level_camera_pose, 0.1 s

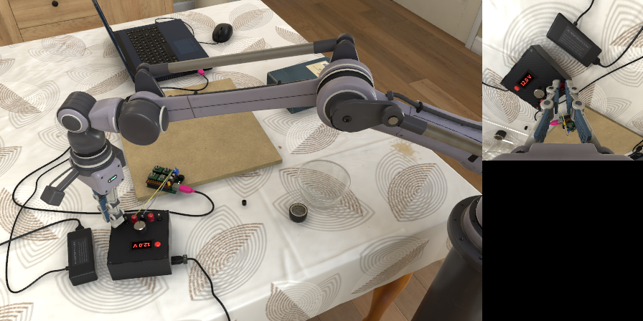R -243 631 519, 0 100 -1, -79 1 61, 9. Camera 715, 0 69 72, 100 1 0
R439658380500600499421501561009

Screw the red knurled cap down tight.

R439658380500600499452501588008
